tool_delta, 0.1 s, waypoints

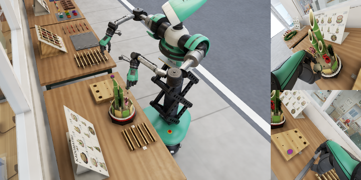R -241 971 1522, 1 100 0, -72 0 -70, 22, tips 15 21 125, 15 72 125, 6 43 74, -10 40 66, -21 39 60. L -54 1023 1160, -20 98 1, 5 0 100, 18, tips 15 -25 124, 15 -71 126, 7 -45 63, -10 -43 56, -22 -41 51. Base. Camera 1241, 0 67 74, 100 0 0

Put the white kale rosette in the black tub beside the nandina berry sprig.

R500500500500500500499t500500500i500499500m500500500l500500500 L499462511502500486484t501488497i501511497m500501500r500500500l501501500 B500500500
